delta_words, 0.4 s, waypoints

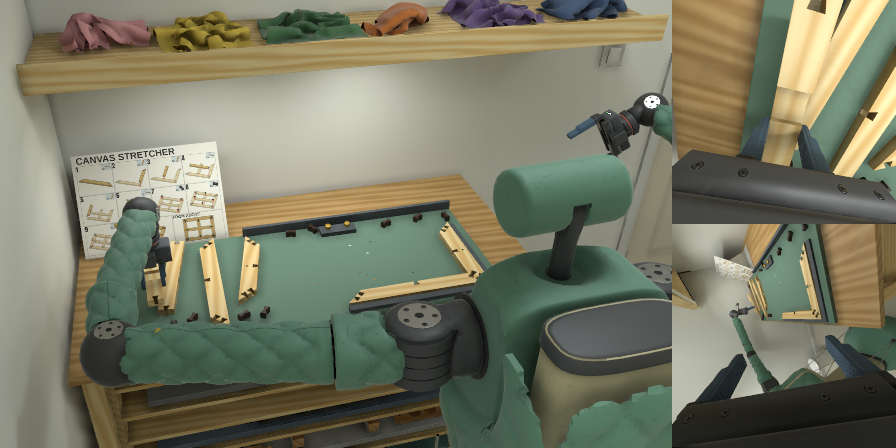R 650 806 1591, -84 51 -19, 51 86 3, 110. L -467 1076 1370, 0 100 0, 96 0 29, 39. Base. Camera 1168, 0 55 84, 100 0 0

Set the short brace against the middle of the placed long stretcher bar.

R right 1 down 1 away 1 L right 147 up 8 away 33 tipaway 0 close 11 B500500500
